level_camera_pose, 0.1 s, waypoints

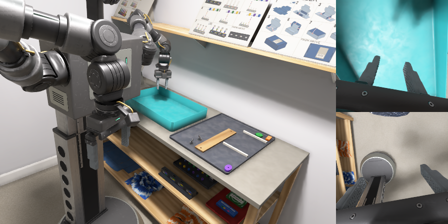R -117 385 515, 0 100 0, -48 0 -88, 110. L 8 585 1567, 0 100 0, 96 0 27, 48. Base. Camera 733, 4 44 90, 100 -9 0
R471596379500600500452500412110 L502646642500600500596500527048 B500500500

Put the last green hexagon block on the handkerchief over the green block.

R471596378500600500451500413110 B615492415
